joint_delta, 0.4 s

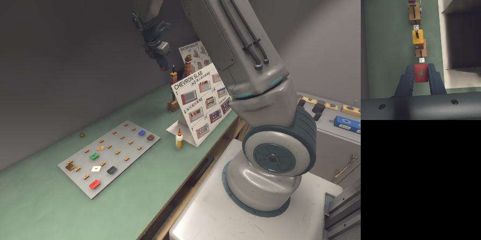R joints -3 37 -31 87 -6 51 -108, 594 -262 283, 0 -41 -91, -100 0 0, 22. Torso joints 586. Base. Camera 82 300 562, 46 -63 -62, -80 -60 1

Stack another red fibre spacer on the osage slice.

R565521513443509512454490
